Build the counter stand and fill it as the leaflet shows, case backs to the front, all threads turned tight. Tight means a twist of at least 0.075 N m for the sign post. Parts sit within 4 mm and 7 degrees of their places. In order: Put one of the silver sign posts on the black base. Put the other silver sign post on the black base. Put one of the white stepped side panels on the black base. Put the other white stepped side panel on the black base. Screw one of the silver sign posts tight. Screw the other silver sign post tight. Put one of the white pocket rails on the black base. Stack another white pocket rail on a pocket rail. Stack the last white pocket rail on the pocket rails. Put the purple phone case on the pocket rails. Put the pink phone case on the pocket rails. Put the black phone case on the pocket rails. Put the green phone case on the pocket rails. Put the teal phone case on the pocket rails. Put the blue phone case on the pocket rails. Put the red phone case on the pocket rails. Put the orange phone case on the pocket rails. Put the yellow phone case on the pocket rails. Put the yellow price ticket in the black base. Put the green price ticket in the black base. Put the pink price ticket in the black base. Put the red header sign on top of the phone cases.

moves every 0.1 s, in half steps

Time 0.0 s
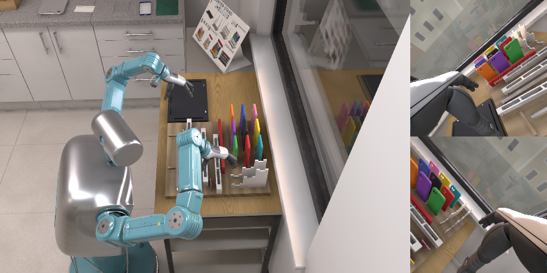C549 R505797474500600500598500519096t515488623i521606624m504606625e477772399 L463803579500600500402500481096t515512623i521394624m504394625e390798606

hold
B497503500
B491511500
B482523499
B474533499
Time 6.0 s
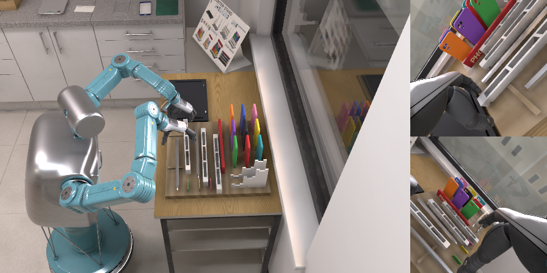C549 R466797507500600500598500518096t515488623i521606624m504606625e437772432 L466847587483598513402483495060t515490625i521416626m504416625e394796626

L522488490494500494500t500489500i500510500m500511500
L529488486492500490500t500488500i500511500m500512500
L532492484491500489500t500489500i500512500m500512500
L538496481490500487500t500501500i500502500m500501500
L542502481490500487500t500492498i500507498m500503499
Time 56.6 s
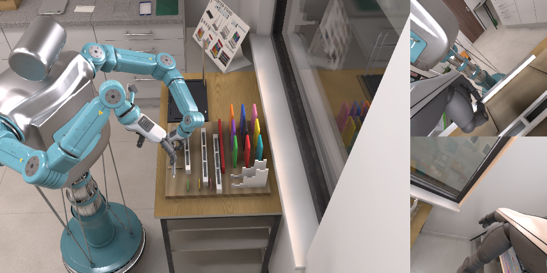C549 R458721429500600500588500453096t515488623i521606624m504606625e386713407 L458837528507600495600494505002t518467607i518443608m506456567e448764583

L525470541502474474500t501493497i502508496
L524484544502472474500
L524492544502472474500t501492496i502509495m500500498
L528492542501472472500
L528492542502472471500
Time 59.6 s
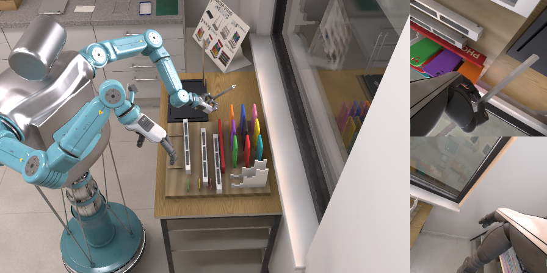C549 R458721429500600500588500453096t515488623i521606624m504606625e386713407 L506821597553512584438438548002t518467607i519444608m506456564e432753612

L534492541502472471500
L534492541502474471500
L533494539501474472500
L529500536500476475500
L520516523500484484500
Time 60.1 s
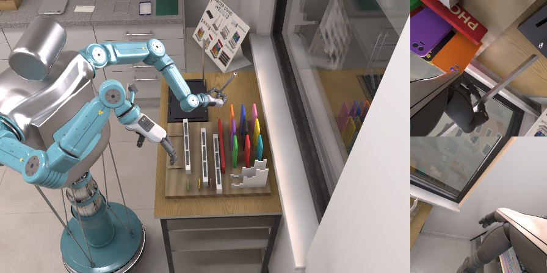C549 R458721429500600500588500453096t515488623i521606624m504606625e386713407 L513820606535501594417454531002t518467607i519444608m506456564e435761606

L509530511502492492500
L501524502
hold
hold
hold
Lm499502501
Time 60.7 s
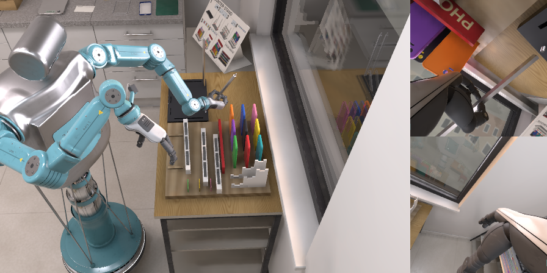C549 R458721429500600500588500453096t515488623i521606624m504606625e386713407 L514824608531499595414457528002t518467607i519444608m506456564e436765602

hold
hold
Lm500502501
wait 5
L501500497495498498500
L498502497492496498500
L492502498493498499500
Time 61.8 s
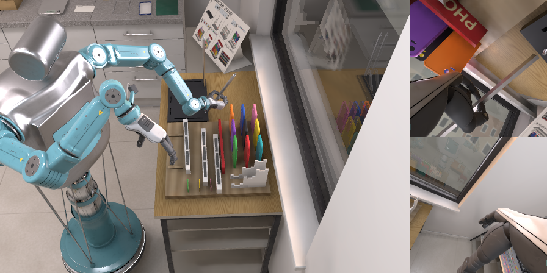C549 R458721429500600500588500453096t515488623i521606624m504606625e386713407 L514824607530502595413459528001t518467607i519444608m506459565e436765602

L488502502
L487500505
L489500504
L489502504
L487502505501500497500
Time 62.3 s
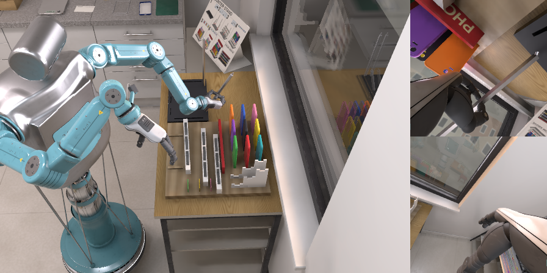C549 R458721429500600500588500453096t515488623i521606624m504606625e386713407 L510825608530503595413459529001t518467607i519444608m506459565e435764604

L473494508496500484500
L461486512491500471500
L462486514490500469500
L472492511492500477500
L477496508494500481500
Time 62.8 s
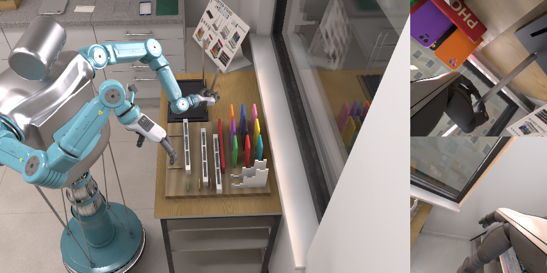C549 R458721430500600500588500453096t515488623i521606624m504606625e386713407 L503822611531503595407479531001t518467607i519444608m506459565e431762609

L474496507493500479500
L467496511492498473500
L464496513490498469500
L474500507493500479500
L490502503
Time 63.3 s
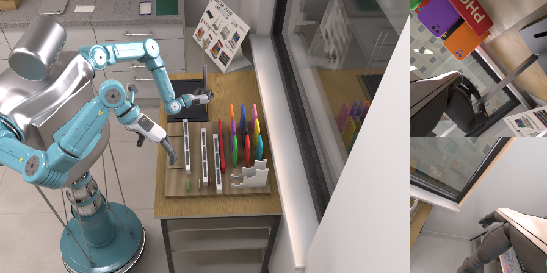C549 R458721430500600500588500453096t515488623i521606624m504606625e386713407 L495822613531503595405502531001t518467607i519444608m506459565e428763611

hold
hold
hold
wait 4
L500502500
L500504500500502500500
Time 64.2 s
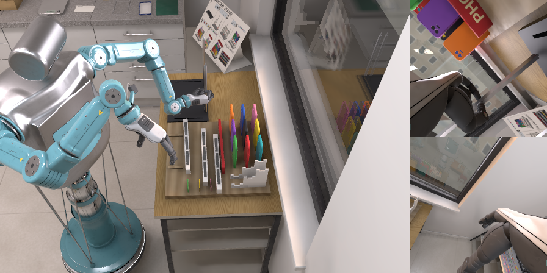C549 R458721429500600500588500453096t515488623i521606624m504606625e386713407 L495822613531503595405502531000t518467607i519444608m506459565e428764611

L500504500500512500500
L498502501500524500500
L497502499500532500500
L496502500500532500500
L497502502500532500500
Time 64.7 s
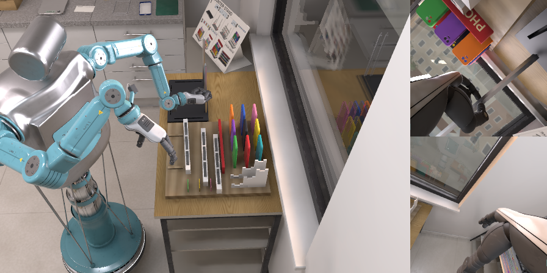C549 R458721430500600500588500453096t515488623i521606624m504606625e386713407 L496822613550503587413502550000t518467607i519444608m506459565e426759615

L497502502500532500500
L497502502500532500500
L497502502500532500500
L497502502500532500500
L497502502500532500500
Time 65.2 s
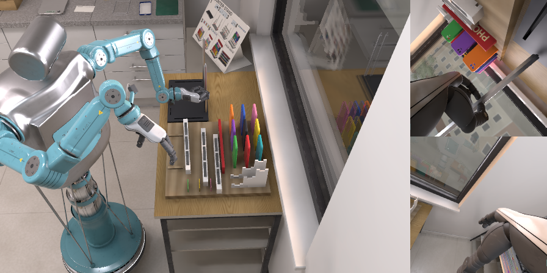C549 R458721429500600500588500453096t515488623i521606624m504606625e386713407 L496822612574503567433502574000t518467607i519444609m506459565e424754619

L497502502500532500500
L497502502500530500500
L498502501500520500500
L498502501
hold
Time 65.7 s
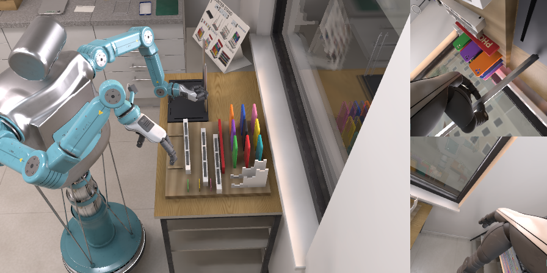C549 R458721429500600500588500453096t515488623i521606624m504606625e386713407 L496822612585503553447502585000t518467607i519444609m506459565e422751620

hold
Lt500496498i500505497m500501501
Lt500501500i500501500m500500499
Li500499500m500499500
Lt500502500i500498500m500499500
Lt500503500i500497499
Lt500503500i500497500
Lt500507501i499491500m500500503
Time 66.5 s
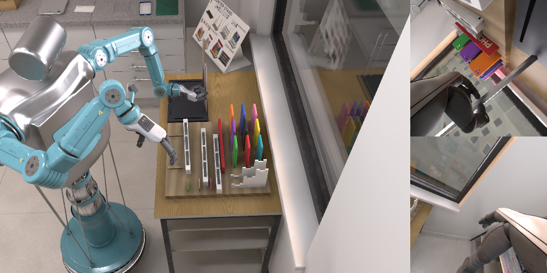C549 R458721429500600500588500453096t515488623i521606624m504606625e386713407 L496823612585503553447502585005t518469607i519441609m506459566e422752620

Lt500504500i499492499m500499506
Lt500502499m501499506
Li499498499m501498505
hold
Lm500499502
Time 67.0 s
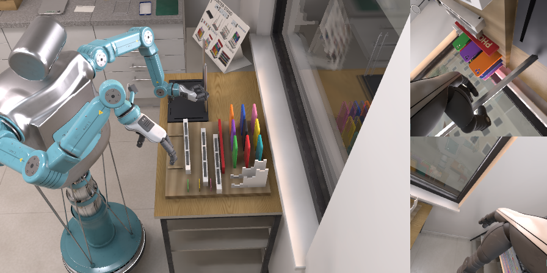C549 R458721429500600500588500453096t515488623i521606624m504606625e386713407 L496823612585503553447502585014t518474606i517433608m507457573e422752620

hold
hold
L486500492
L471498482
L461498476
L460500477
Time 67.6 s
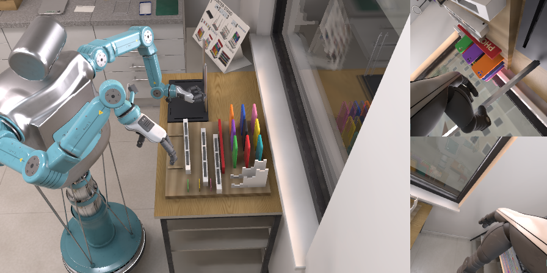C549 R458721429500600500588500453096t515488623i521606624m504606625e386713407 L491822609585503553447502585014t518474606i517433608m506457574e422751620

L464500481
L472500483
L485500490
hold
L500500500
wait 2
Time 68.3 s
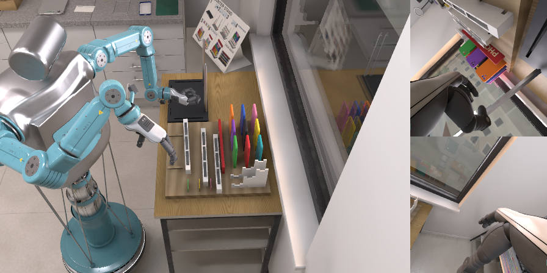C549 R458721429500600500588500453096t515488623i521606624m504606625e386713407 L485822605585503553447502585014t518474606i517433608m506457574e421751621

B502497498
B509490493
B519480487
B529470480
B535463475
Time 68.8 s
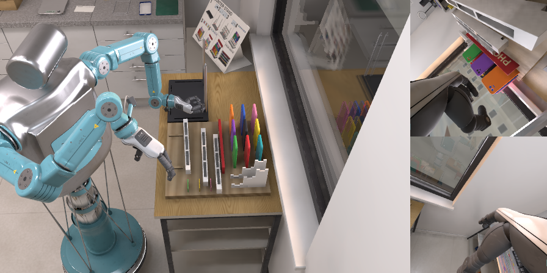C549 R457721416500600500586500450096t515488623i521606624m504606625e385713395 L491823591587503550450502587014t518474606i517433608m506457574e428751608

B539458471
B540456470
B539457471
B535462474
B529469479
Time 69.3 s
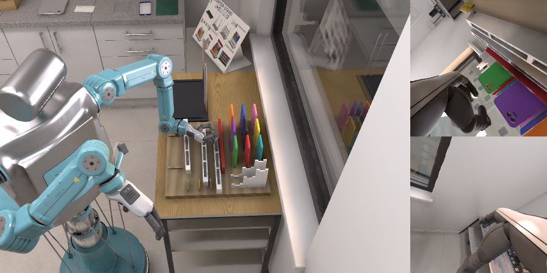C549 R453721369500600500580500440096t515488623i521606624m504606625e379713361 L507822539592502539461502592014t518474606i517433608m506457574e446751568

B521478485
B511489492
hold
hold
hold
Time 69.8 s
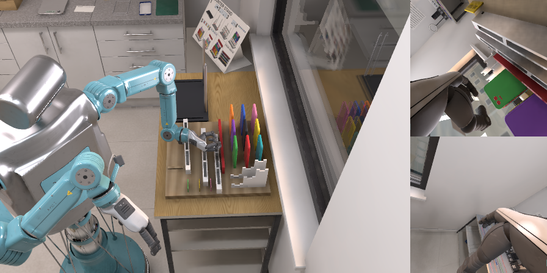C549 R452721363500600500579500438096t515488623i521606624m504606625e377713353 L510822532593503538462502593014t518474606i517433608m506457574e450751557

hold
hold
hold
hold
hold
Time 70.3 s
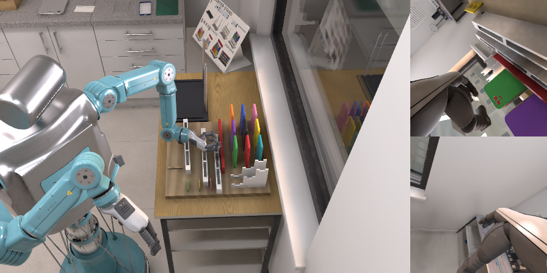C549 R452721363500600500579500438096t515488623i521606624m504606625e377713353 L510822531593503537463502593014t518474606i517433608m506457574e450751557

Lt500502504i499496506m500500504
Lt500512514i499485515m499497521
Lt501523518i500471517m498476543
Lt501531513i502468509m498445545
Lt498526504i505479502m499447529
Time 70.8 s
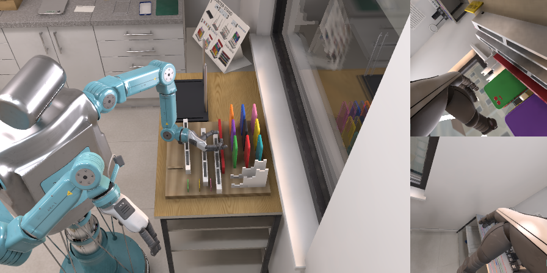C549 R452721362500600500579500438096t515488623i521606624m504606625e377713353 L510822531593503537463502593076t519501625i517399625m504422623e450751557

Lt497515499i505491498m500464508
Lt497507498m500482500
Lm500491499
hold
Lt500498501i500508502m500503500
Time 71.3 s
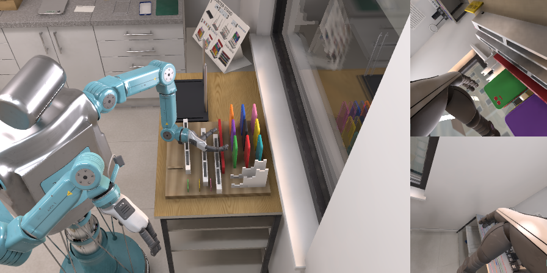C549 R452721362500600500579500438096t515488623i521606624m504606625e377713353 L510822531593503537463502593096t515512623i521394624m504394625e450751557

L504498495492494498500t500492501i500513501m500509500
L507498492482488496500t500489501i500516501m500512500
L511496487475484496500t500487501i500512500m500512500
L515494485469480494500i500512500m500512500
L514494483467478493500i500512500m500512500
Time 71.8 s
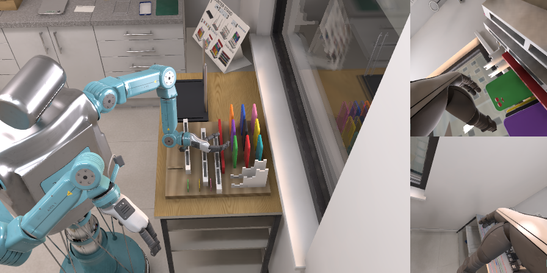C549 R452721362500600500579500438096t515488623i521606624m504606625e377713353 L512822529587508548451522585067t516496626i521416625m504412625e450755555

L515494485467478493500t500497498i500512500m500512500
L515494485467478493500t500493499i500511500m500512500
L515494485467478493500t500490500i500505500m500512500
L515494485467478493500t500489500i500504500m500505500
L515494485467478493500t500489500m500505500
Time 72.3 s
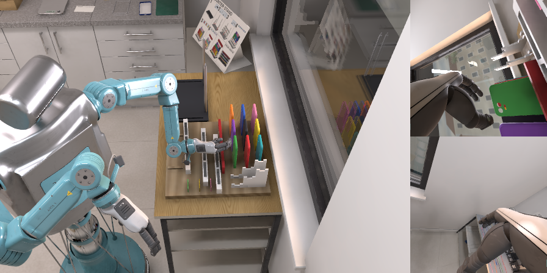C549 R452721362500600500579500438096t515488623i521606624m504606625e377713353 L515821526577519561438548563043t516485625i521428625m504427625e451761552

L516494487467478493500t500490500m500502500
L516494487469480494500t500498499i500504499m500503499
L515494485469480494500t500499500i500501500m500501500
L515492485467478493500t500499500
L516494487467478493500t500493499i500502500m500502500
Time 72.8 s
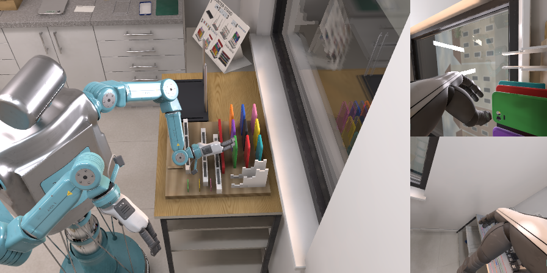C549 R452721362500600500579500438096t515488623i521606624m504606625e377713353 L519819522566534567433566533034t516479624i521430625m504430625e452767547

L514494488467478493500t500498500i500499500m500499500
L514494488467478493500t500499500m500499500
L516494487467478493500m500499500
L516494487469478494500
L514496488468480495500
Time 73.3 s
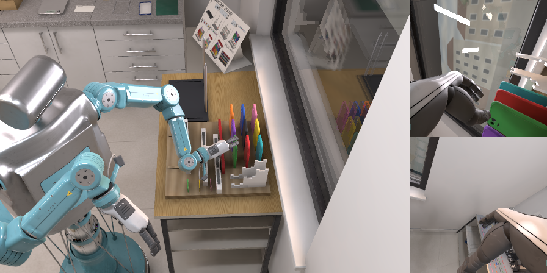C549 R452721362500600500579500438096t515488623i521606624m504606625e377713353 L522819519556549567433575501033t515477624i521430625m504430625e453771542

L514498488467480493500
L515502490467478493500e509512475
L515508490467478493500
L515510490468478492500
L514514488469478494500
